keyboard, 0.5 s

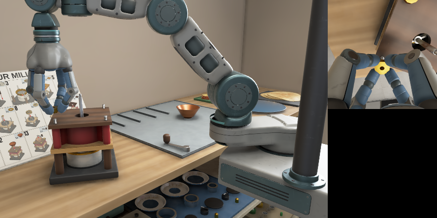R -280 187 734, 0 100 0, 98 0 -17, 20, tips 0 -20 157, 19 0 157, 0 20 157, -20 0 157. Base. Camera 397, 0 26 97, 100 0 0

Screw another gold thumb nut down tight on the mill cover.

> f11 s1 x15
